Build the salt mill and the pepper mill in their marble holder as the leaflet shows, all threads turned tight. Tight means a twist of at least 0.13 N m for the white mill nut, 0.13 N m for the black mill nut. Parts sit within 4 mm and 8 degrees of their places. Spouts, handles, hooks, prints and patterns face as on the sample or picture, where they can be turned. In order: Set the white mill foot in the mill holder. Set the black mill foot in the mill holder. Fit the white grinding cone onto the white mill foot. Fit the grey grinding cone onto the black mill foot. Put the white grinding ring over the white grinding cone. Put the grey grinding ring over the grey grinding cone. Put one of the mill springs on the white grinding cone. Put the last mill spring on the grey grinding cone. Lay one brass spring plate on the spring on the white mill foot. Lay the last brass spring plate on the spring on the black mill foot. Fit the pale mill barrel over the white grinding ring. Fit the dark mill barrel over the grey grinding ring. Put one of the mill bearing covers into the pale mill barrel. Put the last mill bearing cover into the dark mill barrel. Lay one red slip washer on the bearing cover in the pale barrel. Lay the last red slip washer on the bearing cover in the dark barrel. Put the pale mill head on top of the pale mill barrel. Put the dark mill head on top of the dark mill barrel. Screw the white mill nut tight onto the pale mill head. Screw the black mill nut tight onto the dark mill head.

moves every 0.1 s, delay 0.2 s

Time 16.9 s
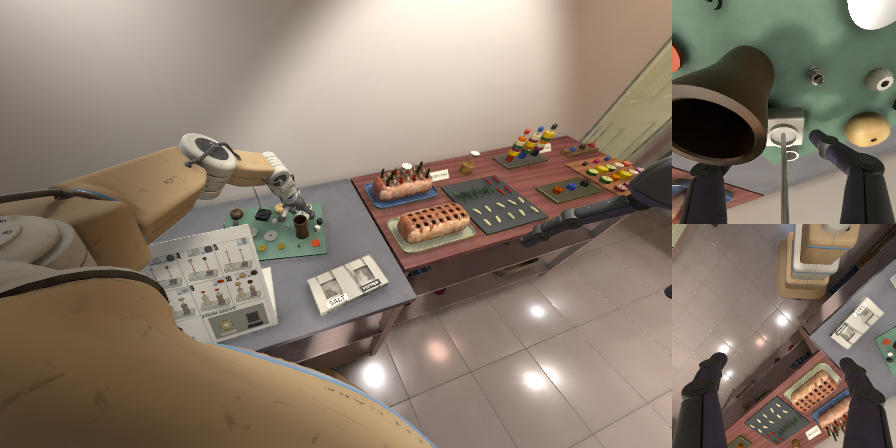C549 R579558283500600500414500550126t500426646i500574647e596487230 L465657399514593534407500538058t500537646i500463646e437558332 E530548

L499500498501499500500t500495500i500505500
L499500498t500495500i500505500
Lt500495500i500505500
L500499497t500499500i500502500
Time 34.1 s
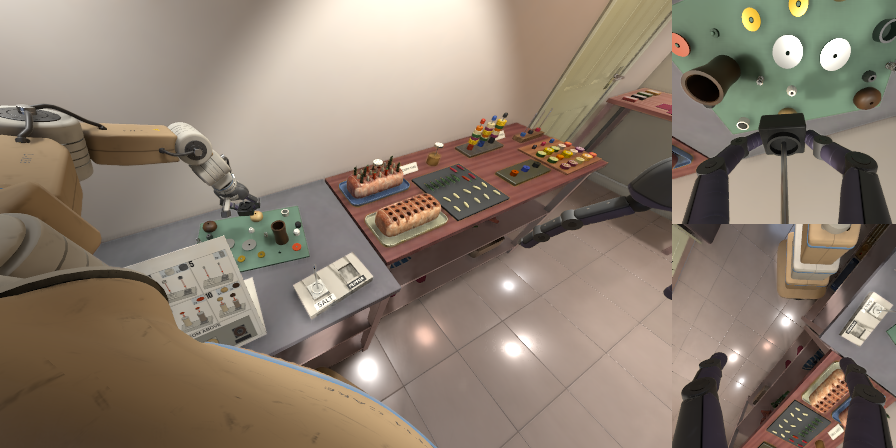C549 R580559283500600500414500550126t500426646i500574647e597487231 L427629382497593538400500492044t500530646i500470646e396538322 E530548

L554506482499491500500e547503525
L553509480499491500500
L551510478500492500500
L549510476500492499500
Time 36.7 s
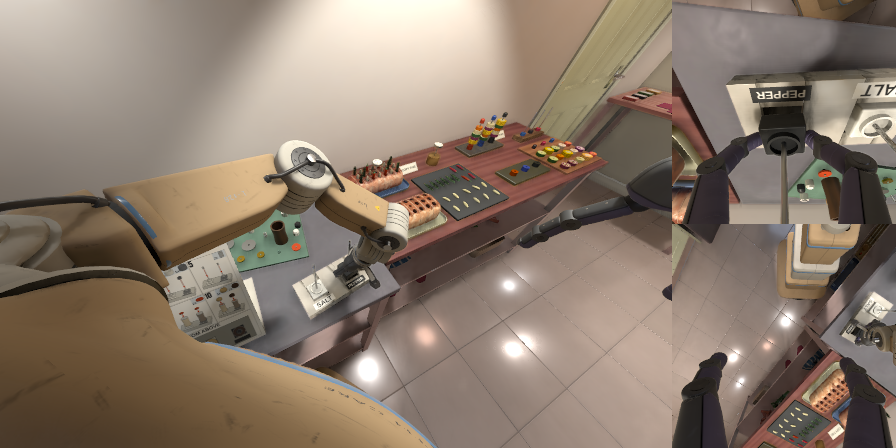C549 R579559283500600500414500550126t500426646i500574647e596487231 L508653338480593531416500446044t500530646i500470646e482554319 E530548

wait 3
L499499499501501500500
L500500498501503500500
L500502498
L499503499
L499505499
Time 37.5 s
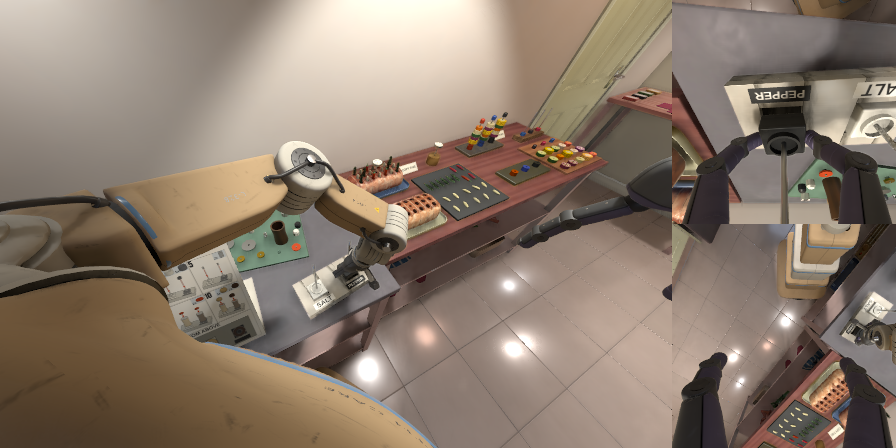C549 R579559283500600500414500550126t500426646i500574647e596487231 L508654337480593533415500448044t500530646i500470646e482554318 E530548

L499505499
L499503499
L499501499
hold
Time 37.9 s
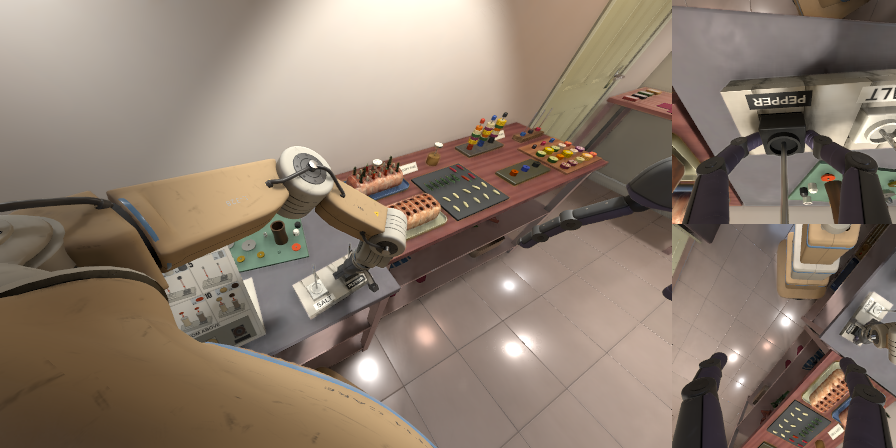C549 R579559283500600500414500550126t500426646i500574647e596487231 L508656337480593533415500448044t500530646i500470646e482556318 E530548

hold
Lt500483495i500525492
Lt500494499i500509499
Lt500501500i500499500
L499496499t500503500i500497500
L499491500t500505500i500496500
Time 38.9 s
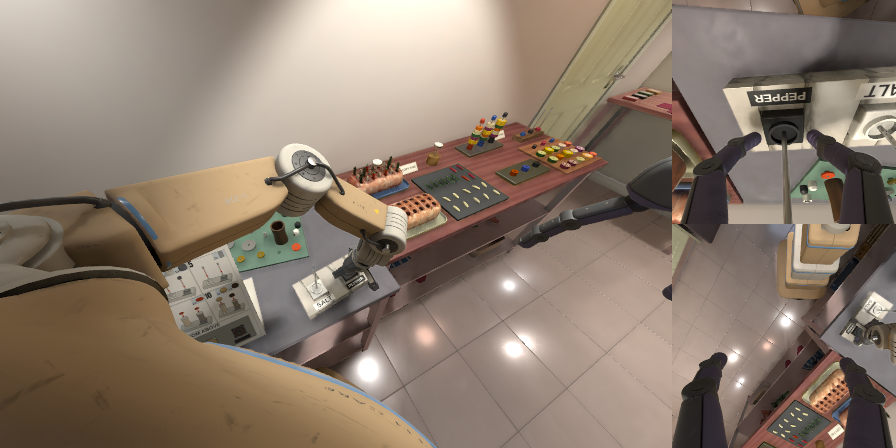C549 R579559283500600500414500550126t500426646i500574647e595487231 L508652338481593533414500448056t500536646i500464647e481552320 E530548

L476461519500501501500t500496500i500505500e478464518
L467469526499502501500t500495500i500505500e469471520
L461480531i500504500e461480520
L457490534500501500500t500490498i500514497e458489517
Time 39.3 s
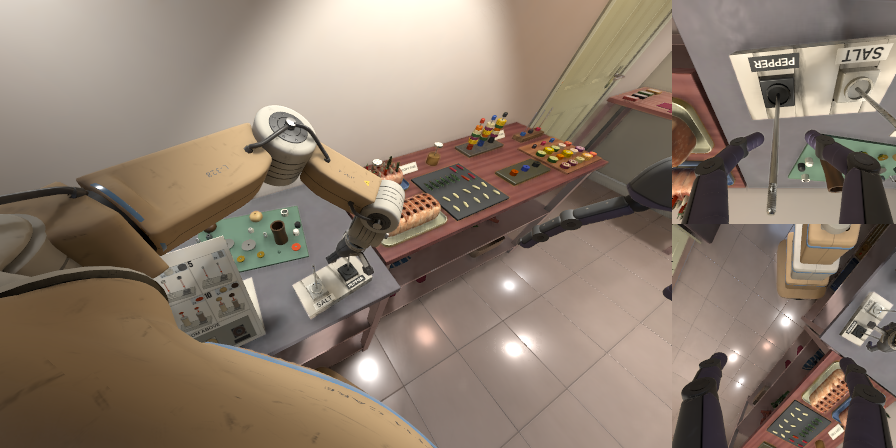C549 R579559283500600500414500550126t500426646i500574647e595488231 L501637344481592533413500450045t500532645i500470646e471539328 E530548

L457495533500502500500t500496500i500504500e460492513
L456498531500502500500t500497501i500502501
L454498530500502500500t500499500i500503500
L453499526500502500500t500490498i500515496e454502505
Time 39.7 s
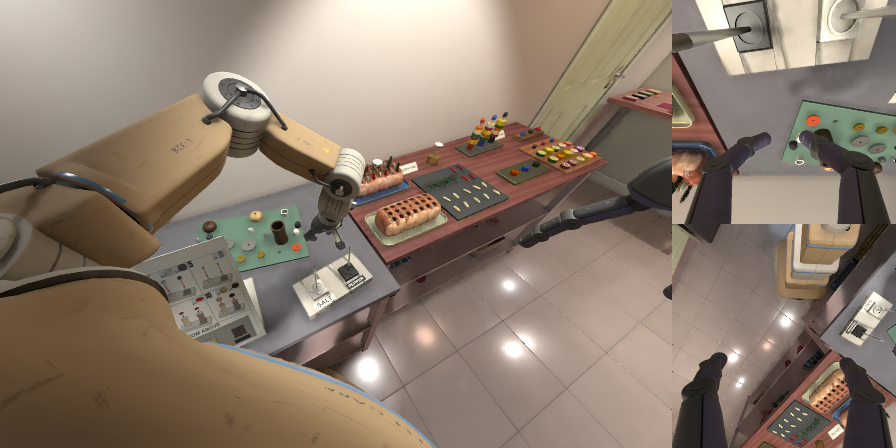C549 R579559283500600500414500550126t500426646i500574647e596487231 L483633358482593533412500453030t500525645i500478645e452534334 E530548

L452499524500502500500t500497499i500504499e454504502
L450499521501502500500t500501501i500495502e452507499
L449499518501502500500e451508495
L449499514500502500500e453508491
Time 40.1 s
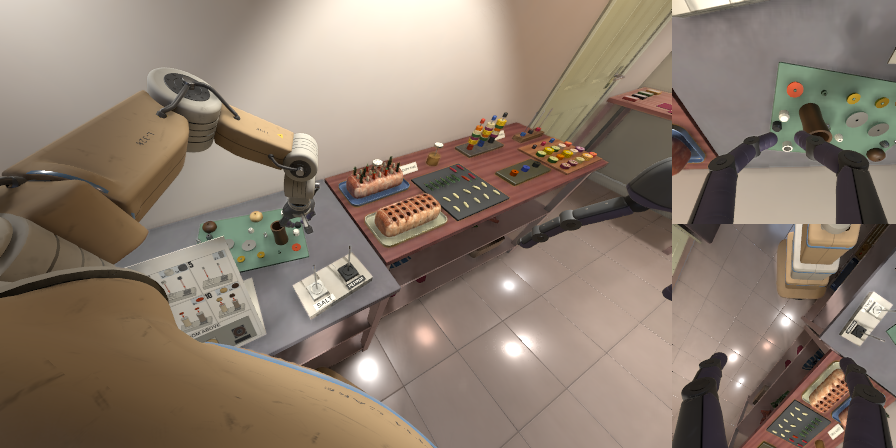C549 R579559283500600500414500550126t500426646i500574647e596487231 L465633369483593533411500455017t500519644i500486644e436535335 E530548

L447501512500502501500e457507489
L449507511501502501500
L452514512501502500500
L455523512500502500500
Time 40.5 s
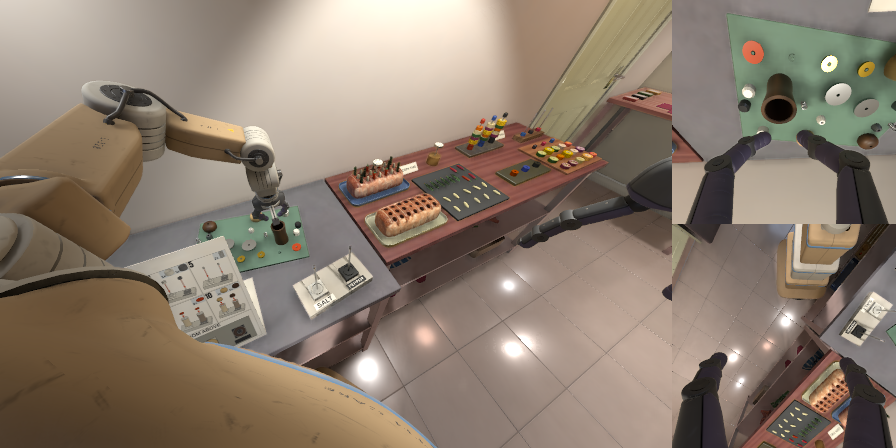C549 R579559283500600500414500550126t500426646i500574647e596487231 L443634377484593533409500458029t500523646i500477647e415538332 E530548

L461528511500502500500
L470529510501502500500
L480525507
L489518503
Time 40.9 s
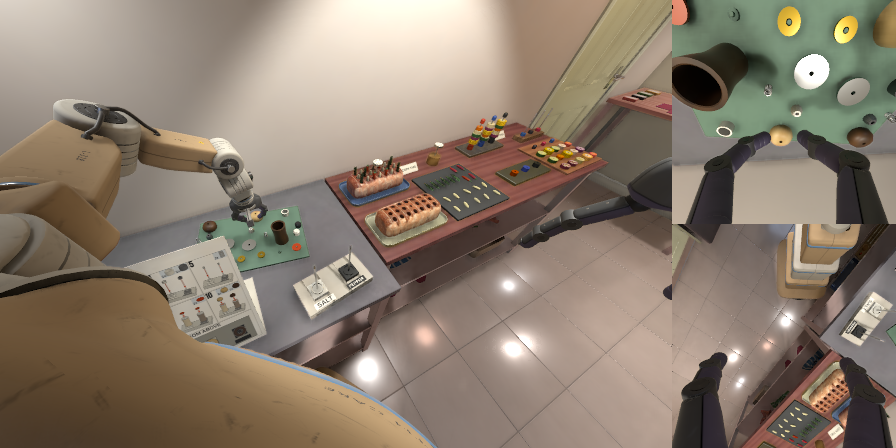C549 R579559283500600500414500550126t500426646i500574647e596487231 L423644383485593534408500460029t500523646i500477647e406543328 E530548

L495510500
L498504499
L500500499500501500500
hold
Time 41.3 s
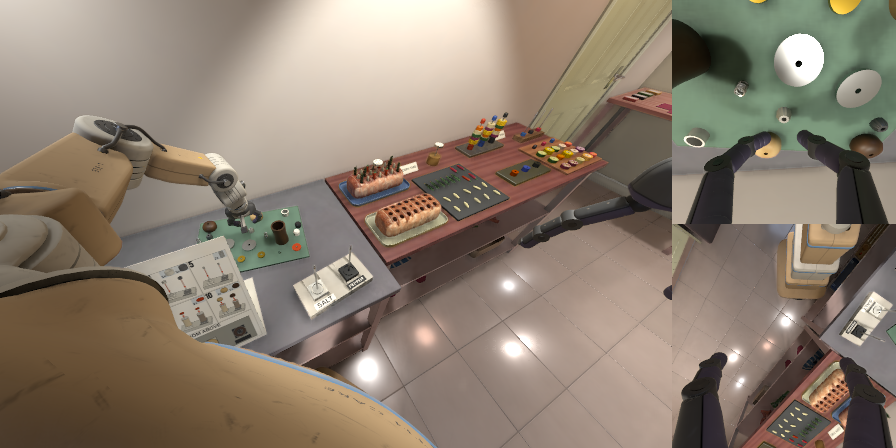C549 R579559283500600500414500550126t500426646i500574647e596487230 L417653385485593534408500461029t500523646i500477647e407548327 E530548

hold
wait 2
L502497498
hold
L502498498
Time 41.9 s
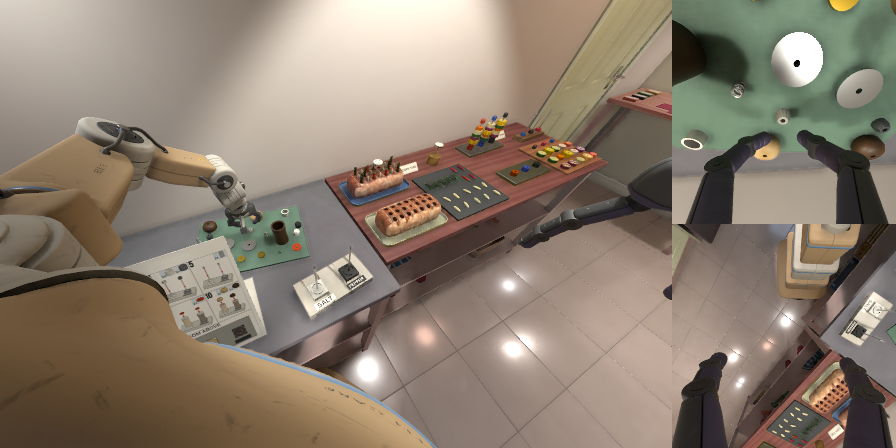C549 R579559283500600500414500550126t500426646i500574647e596487231 L417654385486593534407500462029t500523646i500477647e407548327 E530548

L501498498
hold
hold
hold
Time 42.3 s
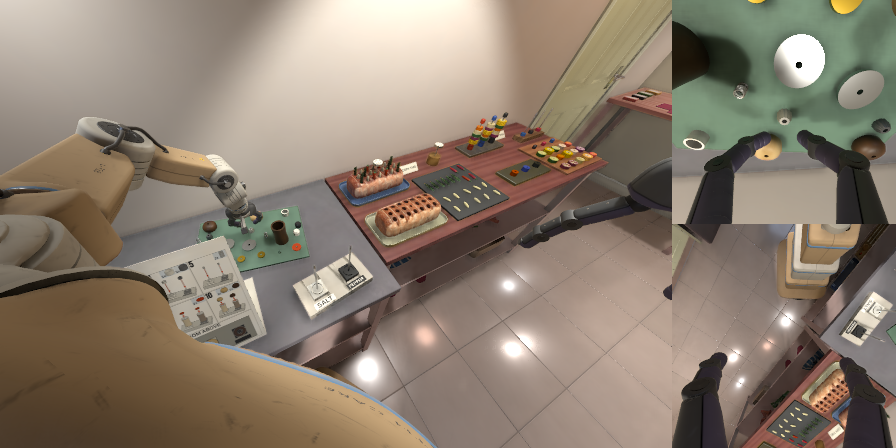C549 R579559283500600500414500550126t500426646i500574647e596487231 L417653385486593534408500462029t500523646i500477647e407548327 E530548

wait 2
L500501498
L500505497
L500509497501500500500
L500512498
L501510498
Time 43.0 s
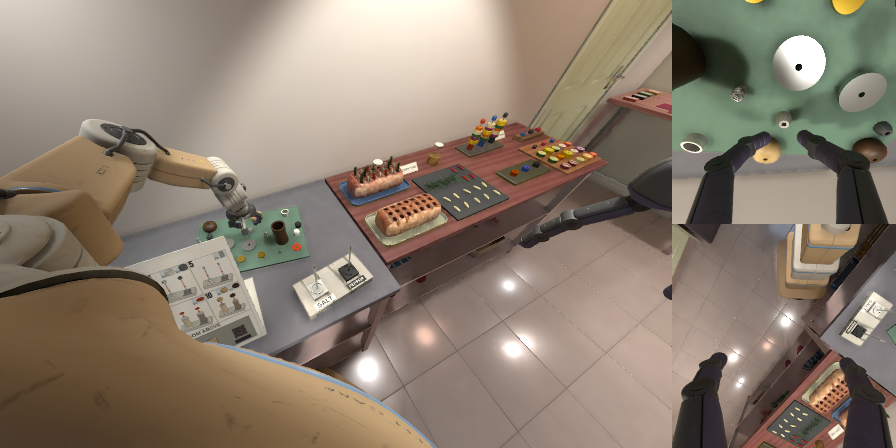C549 R579559283500600500414500550126t500426646i500574647e596487231 L417656385486593535408500462029t500523646i500477647e408550327 E530548

L500506498t500496500i500505500
L501502498
L500500499t500496500i500506500
L500500499t500496500i500506500
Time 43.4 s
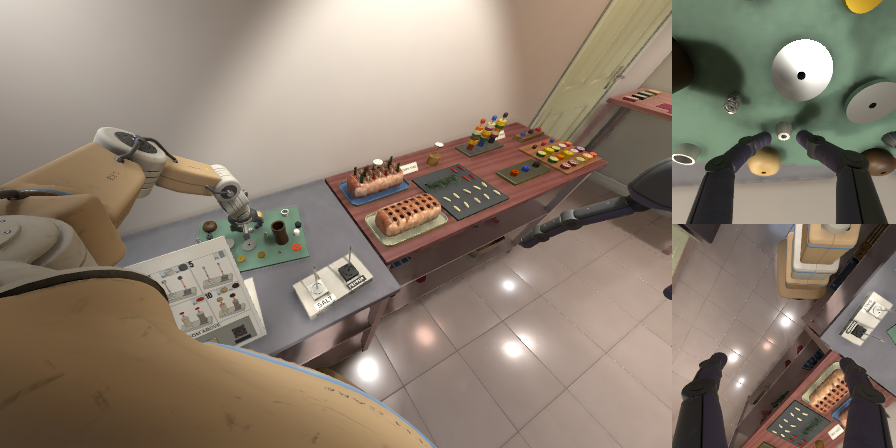C549 R579559283500600500414500550126t500426646i500574647e596487231 L417660385486593535408500462026t500521646i500479647e409552328 E530548

Lt500496500i500506500
L500499498t500496500i500506499
L500499498t500496500i500506499
Lt500499500i500503499
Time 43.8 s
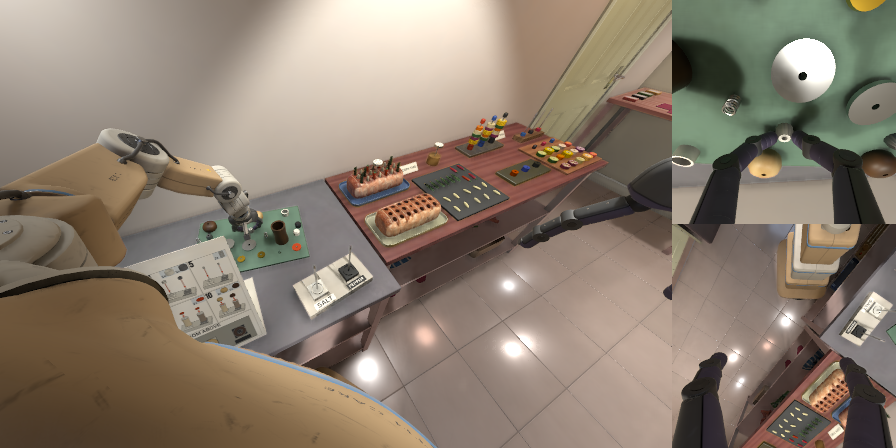C549 R579559283500600500414500550126t500426646i500574647e596487231 L417661385486593535408500462013t500516646i500486647e410553328 E530548

Lt500496498i500507497
Lt500495498i500508497
Lt500494498i500509497
hold
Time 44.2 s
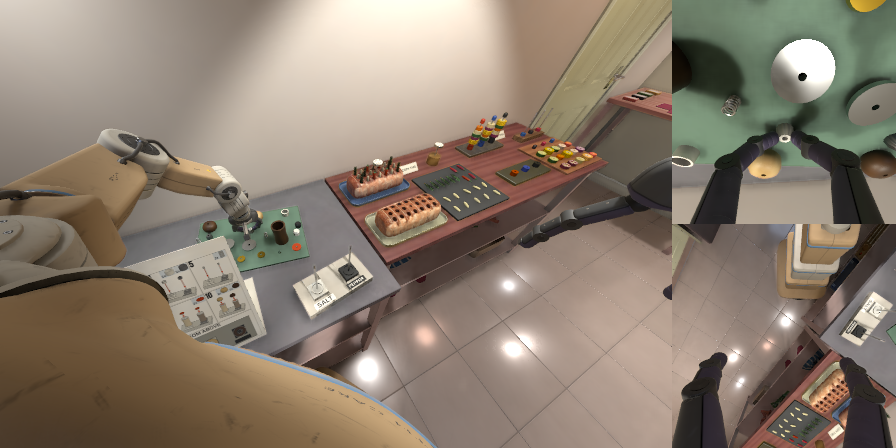C549 R579559283500600500414500550126t500426646i500574647e596487231 L417661385486593535408500462011t500515646i500487646e410553328 E530548

hold
L500492498
L501484498
L505475495t500496499i500507498
L510469491t500497499i500505498
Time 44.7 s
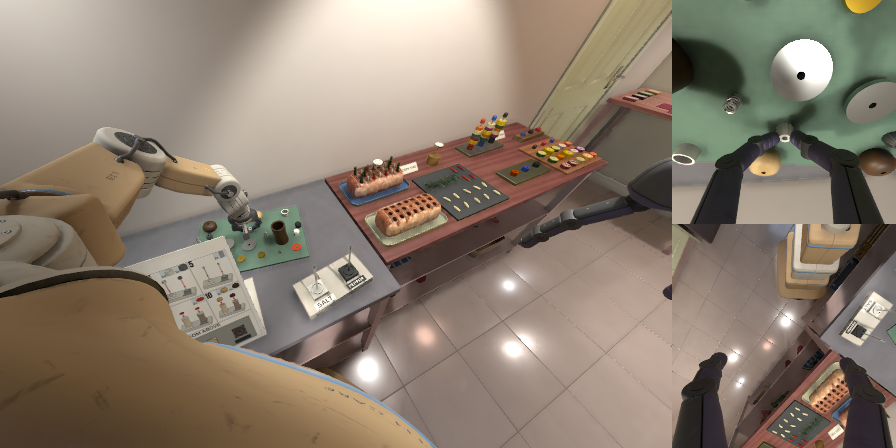C549 R579559283500600500414500550126t500426646i500574647e596487231 L417658385486593535408500462010t500515646i500488647e408551327 E530548

L517463486500501500500
L523459482500502500500
L530459480500503500500t500496499i500506498
L534464479t500495498
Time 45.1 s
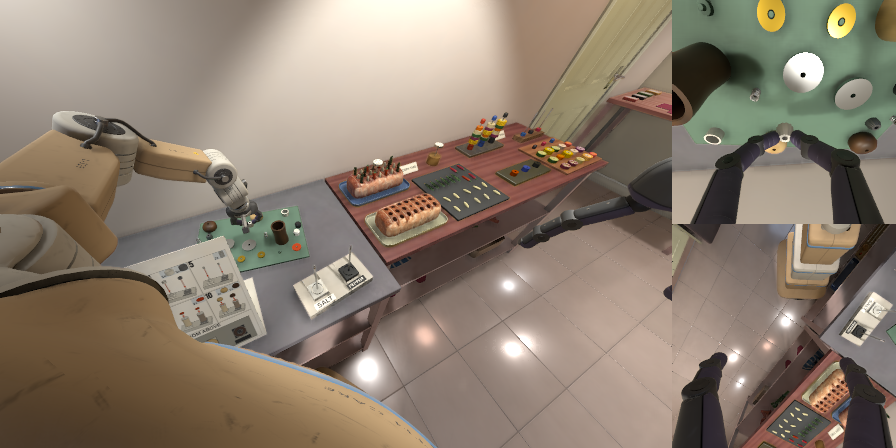C549 R579559283500600500414500550126t500426646i500574647e597487231 L423646381486592536407500463011t500515646i500488647e404545326 E530548

L540470478499502500500i500508497
L543476477499503500500t500494498i500509497e523489512
L545480474e530488516
L544483472500502500500
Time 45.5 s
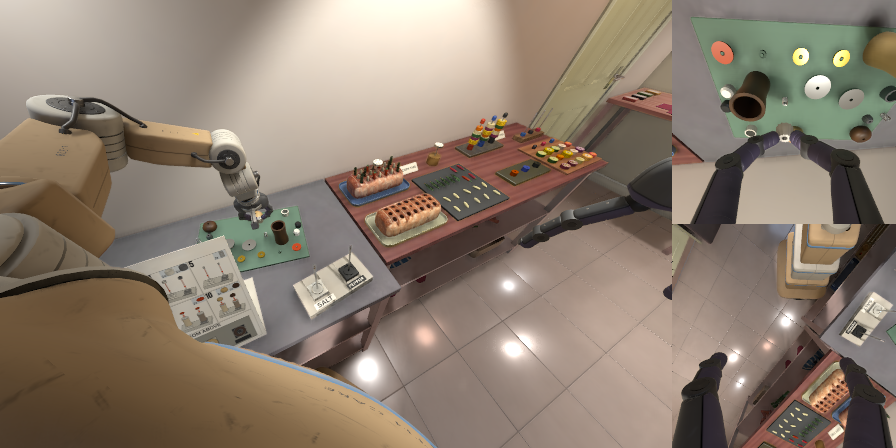C549 R579559283500600500414500550126t500426646i500574647e596487231 L438632372488593536406501467010t500514646i500488647e403539326 E530548

L542485468500503500500e535491513
L539486465499503500500e541484512
L537485462499503500500e546476509
L535486459e551474506
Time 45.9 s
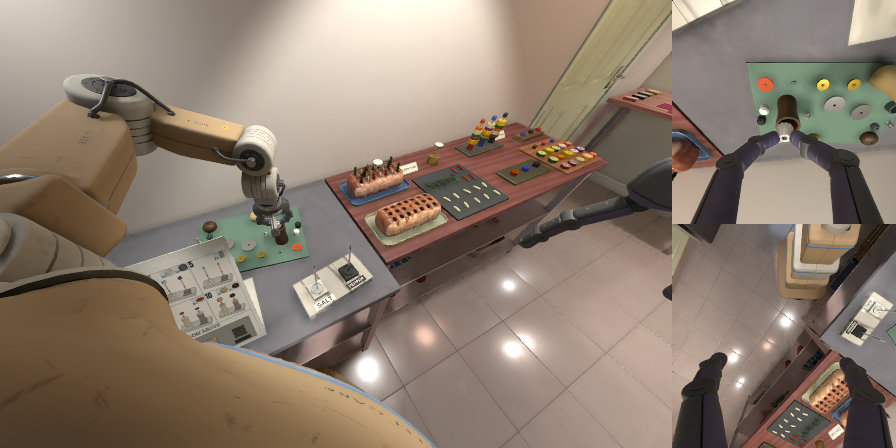C549 R579558283500600500414500550126t500426646i500574647e596487231 L458624358490593537404501471010t500514646i500488647e420532333 E530548

L532487458499502501500e553475502
L531487457499502500500e554476497
L530489456499502500500e558476490
L528490457499502500500e556481486
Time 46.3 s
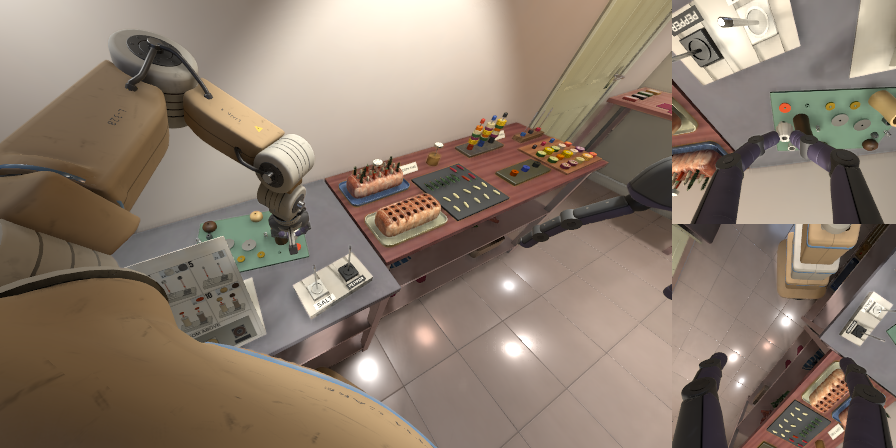C549 R579559283500600500414500550126t500426646i500574647e596487231 L472619341491593537403501475010t500514646i500488647e442521334 E530548

L524492463e546488485
L519495469499501500500e539489483
L513498480t500496498i500507497e526492487
L508500488t500497499i500505498
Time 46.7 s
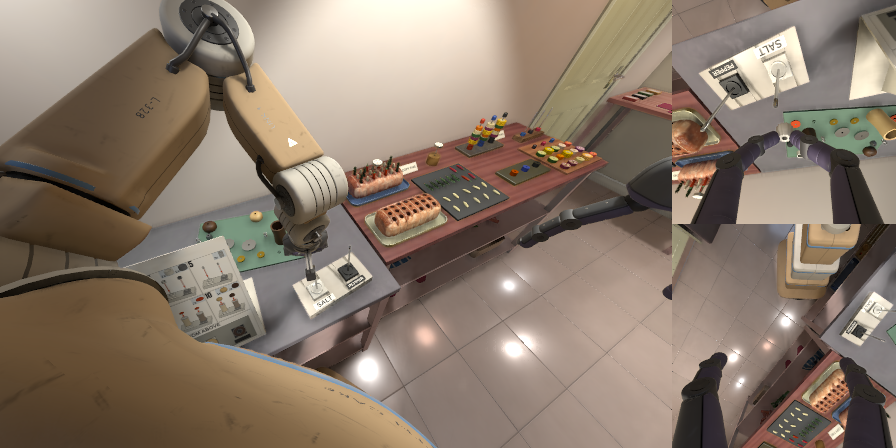C549 R579559283500600500414500550126t500426646i500574647e595487231 L482616325492593537403500477010t500514646i500488647e464514327 E530548

L503501494
hold
hold
hold
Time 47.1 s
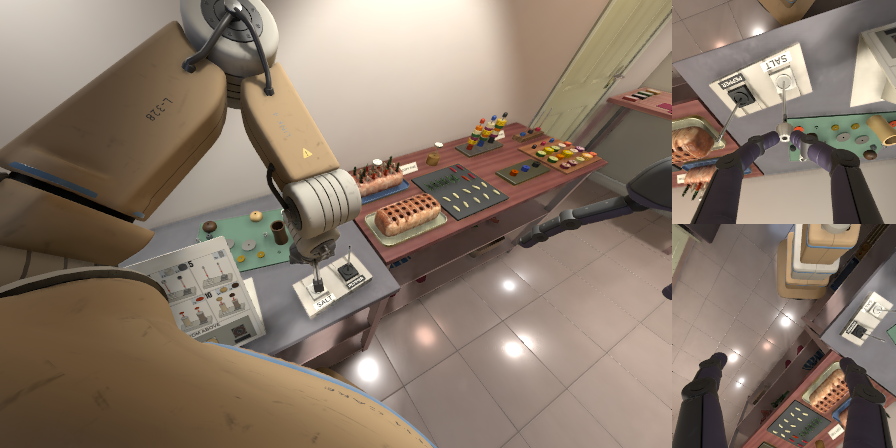C549 R579559283500600500414500550126t500426646i500574647e596487231 L484617322492593536403500477011t500515646i500488647e468514325 E530548

hold
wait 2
L498499499
hold
hold
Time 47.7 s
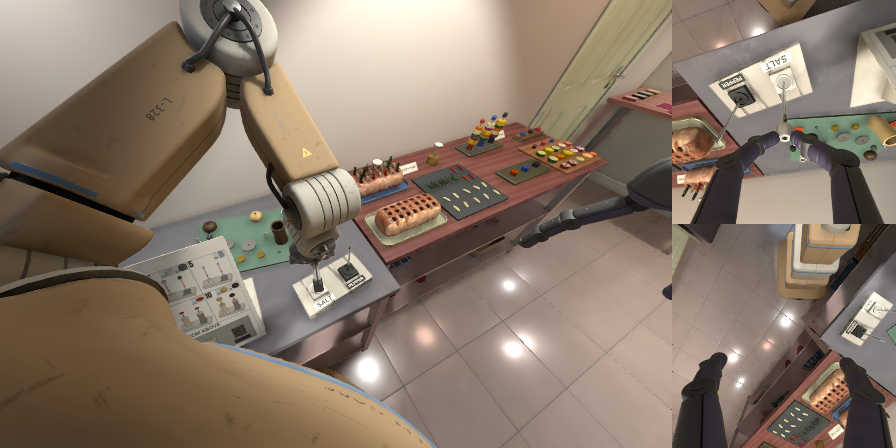C549 R579559283500600500414500550126t500426646i500574647e596487231 L484617322492593536403500477011t500515646i500488647e468514325 E530548

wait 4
L500500499
L500501498501501500500
L500502498
L500503498
L500503499
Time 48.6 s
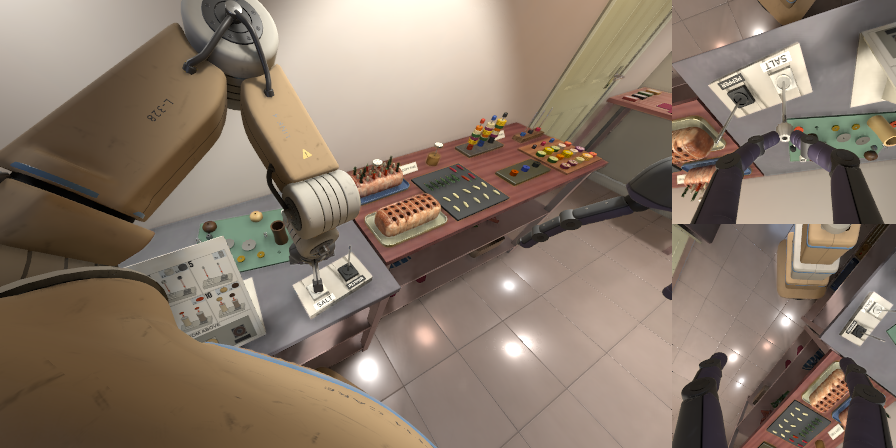C549 R579559283500600500414500550126t500426646i500574647e596487231 L484618322492593537402500478011t500515646i500488647e469515325 E530548

L499503499
L499504499
L499504499
L500502499
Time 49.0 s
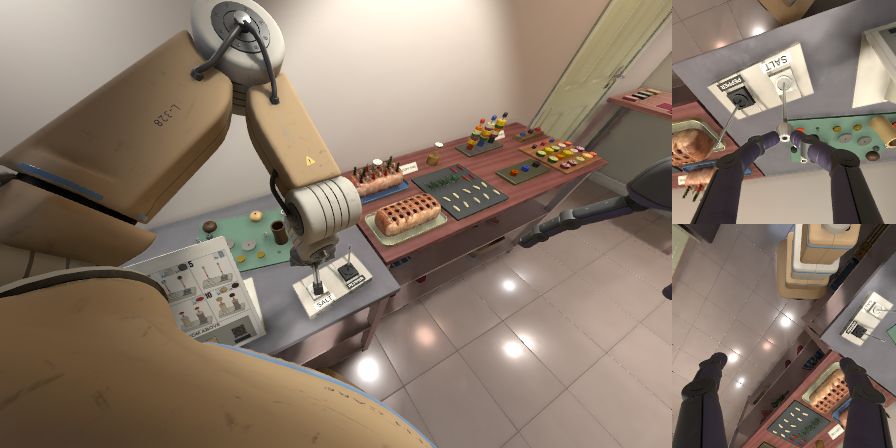C549 R579559283500600500414500550126t500426646i500574647e596487231 L484619322492593537402500478011t500515646i500488647e469517325 E530548

L500500498
hold
hold
hold
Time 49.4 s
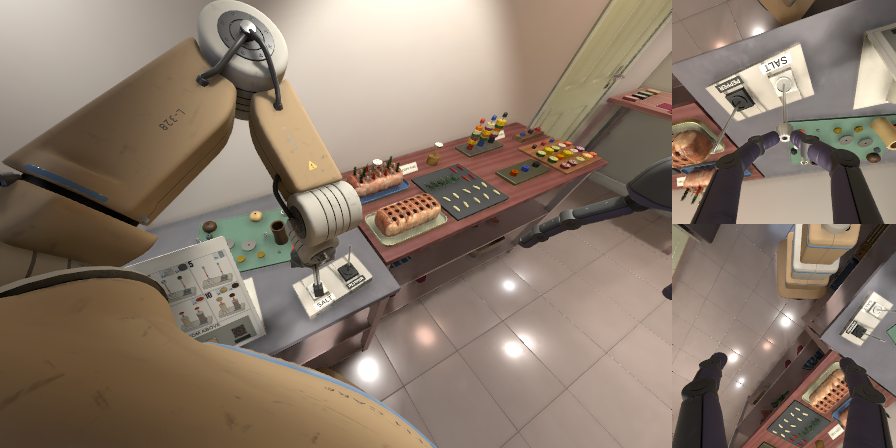C549 R579559283500600500414500550126t500426646i500574647e596487231 L484621322492593537402500478011t500515646i500488647e470518325 E530548

L499502499
L499507499
L499514499500500501500
L500520499
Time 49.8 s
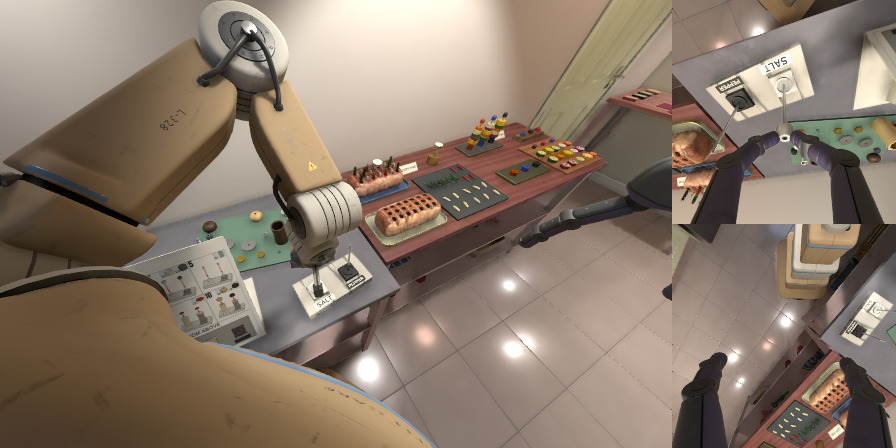C549 R579559283500600500414500550126t500426646i500574647e596487231 L484621322492593537402500478011t500515646i500488647e470518326 E530548

L500529499
L499535499
L499538499500500499500
L499537498e496539503
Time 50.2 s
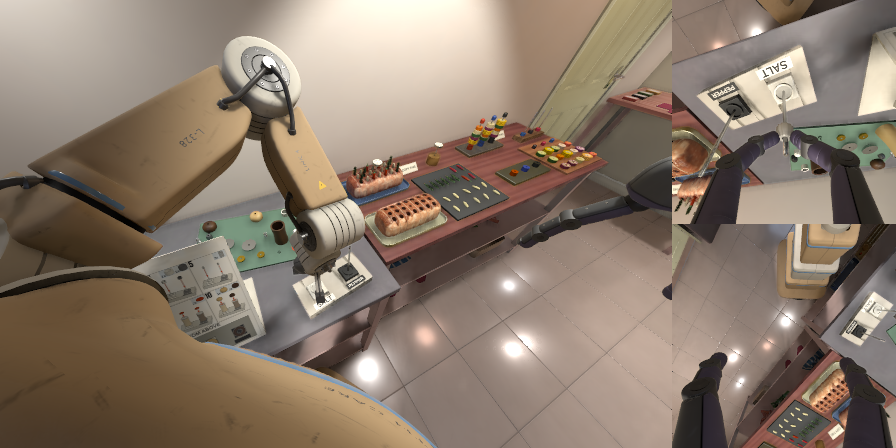C549 R579559283500600500414500550126t500426646i500574647e596487231 L484631322491593537402499478011t500515646i500488647e473527326 E530548

L499531498t500495498e494536501
L499523499i500507498e492527502
L499515499t500494498i500508497e492520501
L499510499t500495498i500507497e493514501
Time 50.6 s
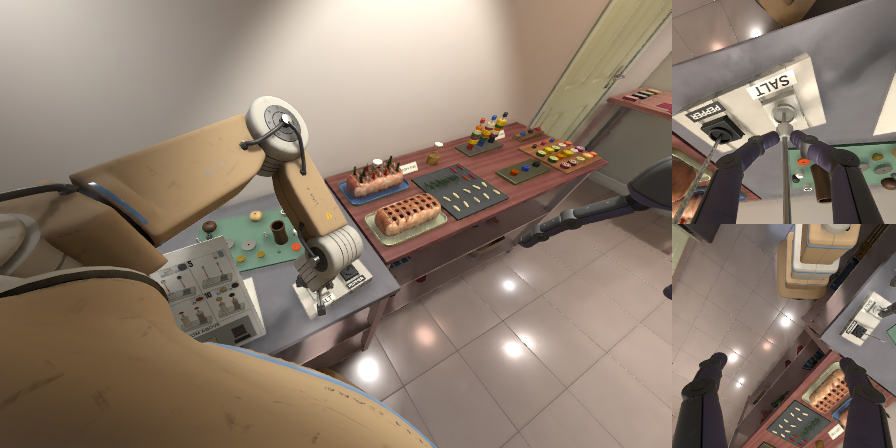C549 R579558283500600500414500550126t500426646i500574647e596487231 L484648322491593537402499478010t500515646i500488647e472545327 E530548

L500505499t500497499i500505498e496507501
L499502498e498504500
hold
hold
